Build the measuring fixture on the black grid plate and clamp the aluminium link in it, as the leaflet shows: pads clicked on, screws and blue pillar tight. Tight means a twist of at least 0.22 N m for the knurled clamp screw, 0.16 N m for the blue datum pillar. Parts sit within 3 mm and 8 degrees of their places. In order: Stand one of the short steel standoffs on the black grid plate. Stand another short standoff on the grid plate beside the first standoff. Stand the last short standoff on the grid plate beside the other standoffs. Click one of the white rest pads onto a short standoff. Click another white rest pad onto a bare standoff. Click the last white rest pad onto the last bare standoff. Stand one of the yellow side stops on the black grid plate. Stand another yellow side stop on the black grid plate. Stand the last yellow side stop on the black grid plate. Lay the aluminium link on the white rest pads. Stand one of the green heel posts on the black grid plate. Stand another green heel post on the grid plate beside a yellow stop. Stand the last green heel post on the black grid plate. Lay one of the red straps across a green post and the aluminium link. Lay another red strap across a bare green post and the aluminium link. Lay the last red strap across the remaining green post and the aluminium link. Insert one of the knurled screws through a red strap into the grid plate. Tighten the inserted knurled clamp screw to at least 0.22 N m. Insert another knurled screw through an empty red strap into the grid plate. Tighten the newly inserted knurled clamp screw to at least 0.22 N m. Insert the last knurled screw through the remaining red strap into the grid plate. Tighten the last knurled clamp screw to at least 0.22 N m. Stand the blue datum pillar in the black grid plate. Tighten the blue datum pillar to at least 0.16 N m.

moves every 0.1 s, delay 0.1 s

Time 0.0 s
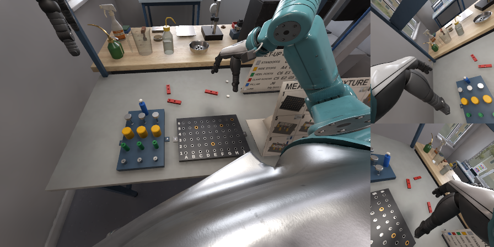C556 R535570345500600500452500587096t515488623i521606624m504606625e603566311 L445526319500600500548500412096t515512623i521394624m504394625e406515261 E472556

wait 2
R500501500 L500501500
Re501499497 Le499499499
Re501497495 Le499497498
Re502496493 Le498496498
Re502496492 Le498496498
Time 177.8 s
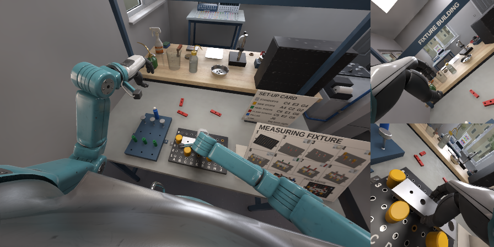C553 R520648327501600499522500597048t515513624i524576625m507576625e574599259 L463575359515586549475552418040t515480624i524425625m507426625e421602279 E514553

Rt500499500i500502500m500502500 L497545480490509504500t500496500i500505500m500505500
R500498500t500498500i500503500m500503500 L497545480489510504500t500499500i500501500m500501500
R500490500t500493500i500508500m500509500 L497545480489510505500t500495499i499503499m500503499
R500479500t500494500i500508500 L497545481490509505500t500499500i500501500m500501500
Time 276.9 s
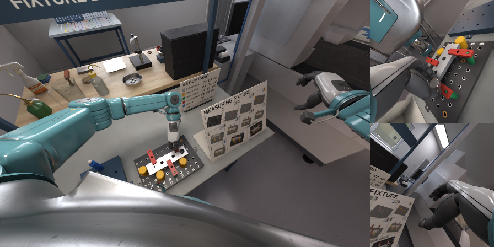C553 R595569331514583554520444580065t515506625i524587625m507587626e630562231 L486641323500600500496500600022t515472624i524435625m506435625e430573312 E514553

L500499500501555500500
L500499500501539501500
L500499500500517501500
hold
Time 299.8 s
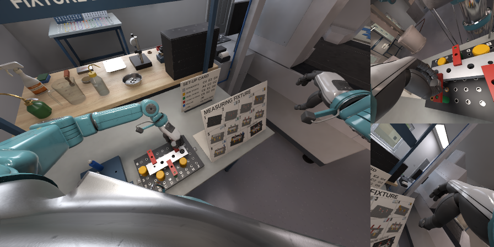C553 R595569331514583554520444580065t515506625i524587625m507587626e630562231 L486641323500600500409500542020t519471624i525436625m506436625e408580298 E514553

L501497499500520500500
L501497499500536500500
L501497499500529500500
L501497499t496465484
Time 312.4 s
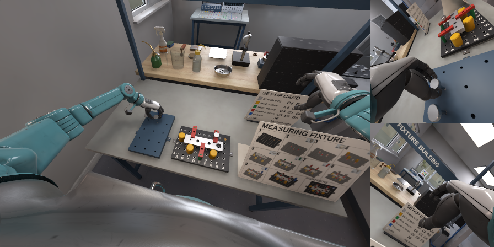C553 R595569331514583554520444580065t515506625i524587625m507587626e630562231 L457644368500600500404500472026t515474624i524433626m507433625e408576302 E514553

Lt500497499i500502499m500501499
Lt501492498i500503499m500501499
hold
L500494500i499504499m500502499e496494501
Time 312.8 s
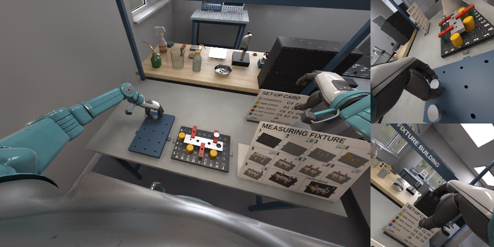C553 R595569331514583554520444580065t515506625i524587625m507587626e630562231 L457644368500600500404500472025t515474624i524435626m507434625e408576301 E514553

L500485500i499504499
L503474498
L508467493500501500500
L518470486500502500500
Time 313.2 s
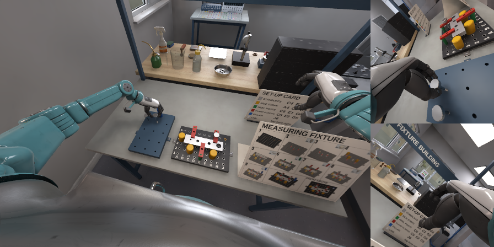C553 R595569331514583554520444580065t515506625i524587625m507587626e630562231 L458636368500600500404500473024t515474624i524435626m507434625e403571301 E514553

L530481476500504500500
L538490469500505500500
L541492467499505499500
L541492467499505499500
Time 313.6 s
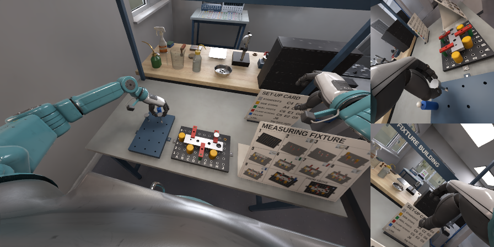C553 R595569331514583554520444580065t515506625i524587625m507587626e630562231 L468629359499600501403499477024t515474624i524435626m507434625e402570301 E514553

L541492468500505500500e507501505
L541492468500505500500
L540492468500504500500
L540492468499504499500
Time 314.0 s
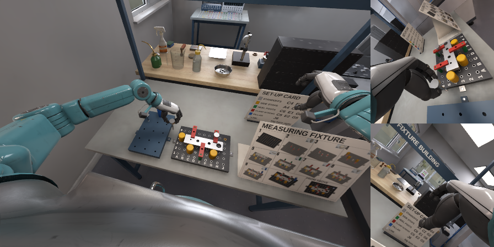C553 R595569331514583554520444580065t515506625i524587625m507587626e630562231 L486625345500600500401500484024t515474624i524435626m507434625e405571302 E514553

L540492468499505499500
L541492468500505500500
L541492467500505500500
L540492468500505499500
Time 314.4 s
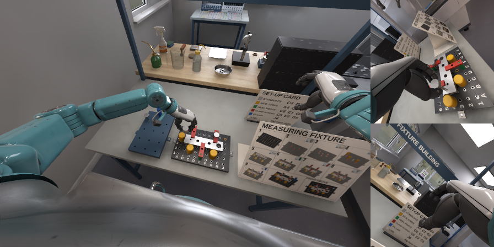C553 R595569331514583554520444580065t515506625i524587625m507587626e630562231 L503622332500600500400500491024t515474624i524435626m507434625e413575305 E514553

L539494469500505499500
L531500475500504500500
L519509485
L508513493
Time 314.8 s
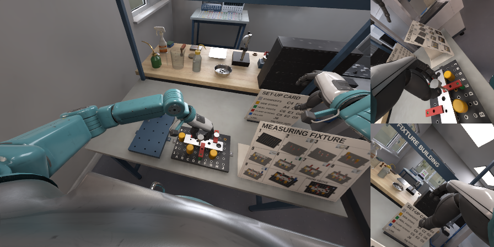C553 R595569331514583554520444580065t515506625i524587625m507587626e630562231 L519620319500600500400500497024t515474624i524435626m507434625e425578308 E514553

L502508498
L501502499
hold
hold
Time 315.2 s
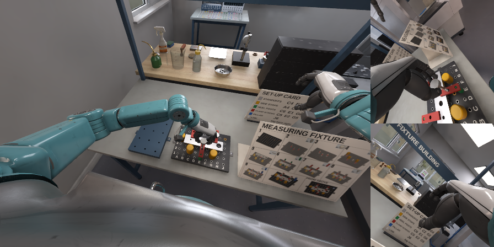C553 R595569331514583554520444580065t515506625i524587625m507587626e630562231 L521624318500600500400500498024t515474624i524435626m507434625e427580307 E514553

hold
hold
L500501501
L501503501499500500500
L501504501
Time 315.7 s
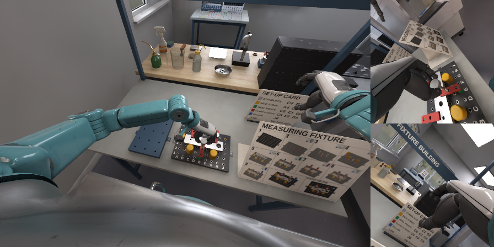C553 R595569331514583554520444580065t515506625i524587625m507587626e630562231 L521624318500600500400500498024t515474624i524435626m507434625e427580307 E514553

L500505500
L500508500
L500511500
L500515500
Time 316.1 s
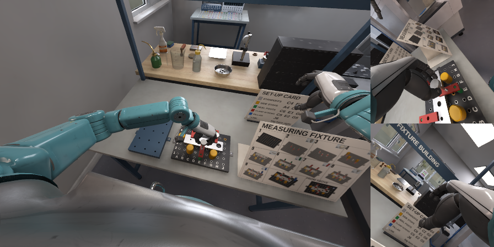C553 R595569331514583554520444580065t515506625i524587625m507587626e630562231 L522627318500600499400500498024t515474624i524435626m507434625e427581306 E514553

L500518500
L499519500
L500518500
L500514500
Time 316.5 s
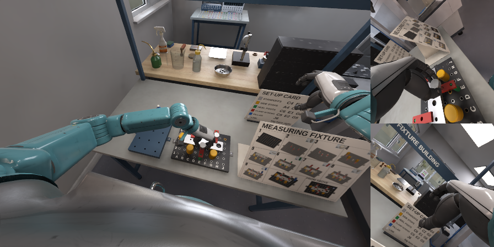C553 R595569331514583554520444580065t515506625i524587625m507587626e630562231 L522636318500600499400500498024t515474624i524435626m507434625e428585304 E514553

L500510500
L500507500
L500504500
L500502500
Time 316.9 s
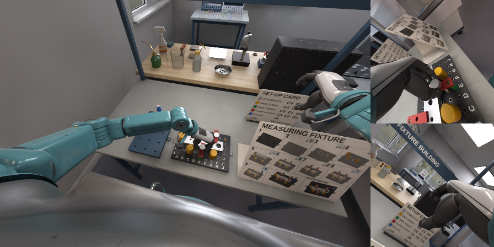C553 R595569331514583554520444580065t515506625i524587625m507587626e630562231 L522639318500600499400500498024t515474624i524435626m507434625e428586303 E514553

L500501500
L500501500
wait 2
L500500500501502500500t500493499i500505499m499504499
L500500500501507500500t500488497i499508498m499506498
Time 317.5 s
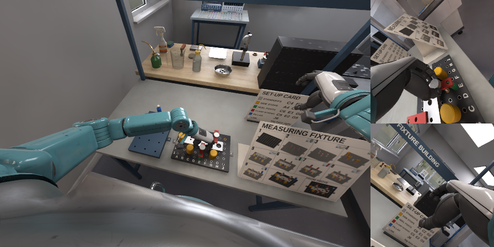C553 R595569331514583554520444580065t515506625i524587625m507587626e630562231 L522639318500600500400500499024t515474624i524435626m507434625e428586303 E514553

L499500500501523501500t501485497m500507498
L499500500500539501500t501485496i499508497
L500500501500548500500m500507498
L500500500499550500500t500486496
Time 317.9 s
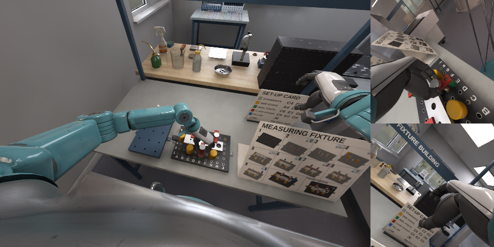C553 R595569331514583554520444580065t515506625i524587625m507587626e630562231 L521639318499600500407499537022t516472624i524436625m507434625e432582307 E514553

L500499500500551500500
L500499500500551500500
L501499500500550500500
L501499500500550500500
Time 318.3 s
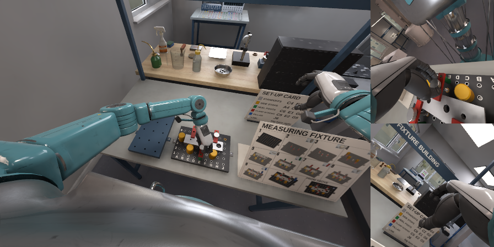C553 R595569331514583554520444580065t515506625i524587625m507587626e630562231 L521639318500600500456500590022t515472624i525436625m506435625e450577311 E514553

L501499499500551500500e556479495
L501498499500551500500
L501498500501550500500
L501498499501550500500
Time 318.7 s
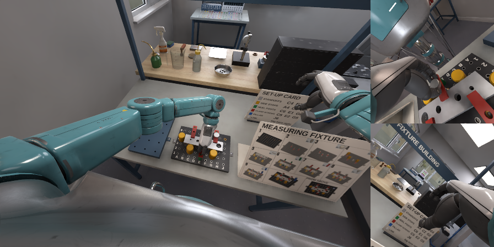C553 R595569331514583554520444580065t515506625i524587625m507587626e630562231 L521639318501600499536500593022t516473624i525436625m506435625e477569307 E514553

L500498499501551501500
L501498499501548501500
L501498499501530501500
L500498499501512500500
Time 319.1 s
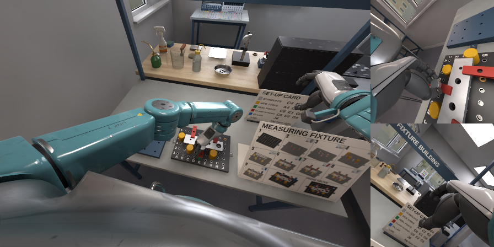C553 R595569331514583554520444580065t515506625i524587625m507587626e630562231 L521639318500600499583500555022t516473624i525437625m506436625e485567303 E514553

hold
hold
L500498499500499500500t499488497i499505499m500504498
L500498499500494500500t500496499i499502499m500501499
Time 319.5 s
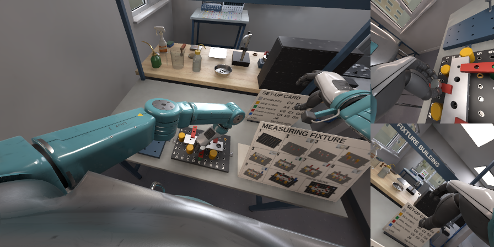C553 R595569331514583554520444580065t515506625i524587625m507587626e630562231 L521639318500600499584500554022t516474624i525437625m506436625e485567303 E514553

L500499499501476500500t500501500i500499500m500499500
L500499499501457500500t500501500m500499500e487501508
L500500500501448500500t500501500i500498500m500498500
L500501501500445500500t500501500i500497500m500497500
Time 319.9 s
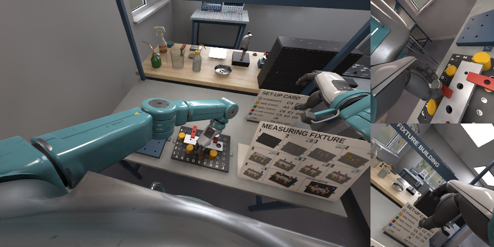C553 R595569331514583555520444580065t515506625i524587625m507587626e630562231 L521639318500600500547500588026t516476624i525435625m506434625e480568306 E514553

L500502500500445500500t500503500i500497500m500497500
L500501501500445500500e442514515
L499500501500445499500t500501500i500498500m500497500
L499500500500445499500t500499500i499498500m500498500
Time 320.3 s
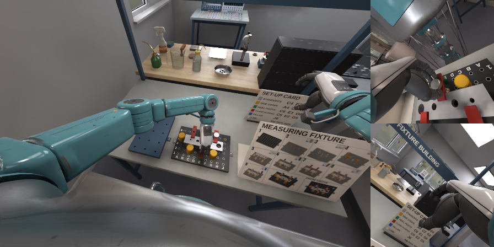C553 R595569331514583554520444580065t515506625i524587625m507587626e630562231 L522639318499600500469500595032t516478624i525432625m506431625e458574312 E514553

L500500500500445499500i499498500
L500501500500445499500
L500501500500447499500t499500500e453507493
L500500499500449499500e461509489
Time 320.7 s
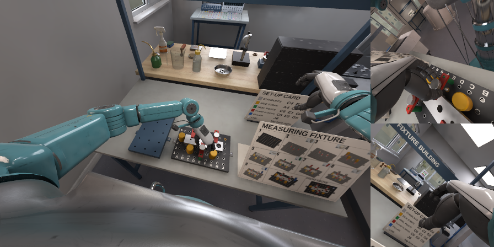C553 R595569331514583555520444580065t515506625i524587625m507587626e630562231 L521639318499600500411499545033t516477624i524430625m506429625e436579310 E514553

L500500499500450499500
L500500499501451499500e480521479
L501500499501450499500
L501500499501447499500
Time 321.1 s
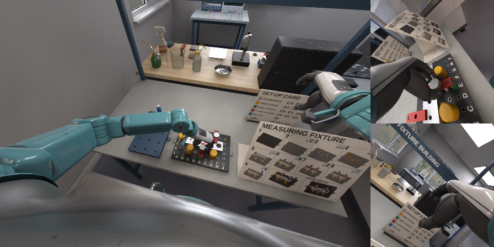C553 R595569331514583555520444580065t515506625i524587625m507587626e630562231 L521640318499600499403499475033t515477624i524430625m506429625e427587301 E514553

L501499500501446500500
L501499501501445500500
L501500500501445500500
L500500500501445500500
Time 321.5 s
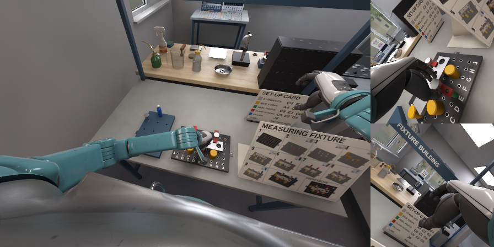C553 R595569331514583554520444580065t515506625i524587625m507587626e630562231 L522639318500600499450499413033t515477624i524430625m506429625e437601287 E514553

L500500500501445501500e549516473
L500500499501445501500
L501499499501459501500
L501500498501481502500
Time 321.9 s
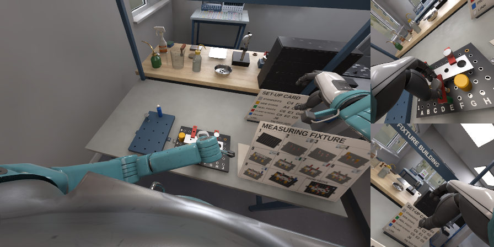C553 R595569331514583554520444580065t515506625i524587625m507587626e630562231 L521639318501600499516499401033t515477624i524430625m506429625e452605279 E514553

L500500499
hold
L500500500500500500500t500499500i500499500
Lt500495500i500503500m500505500
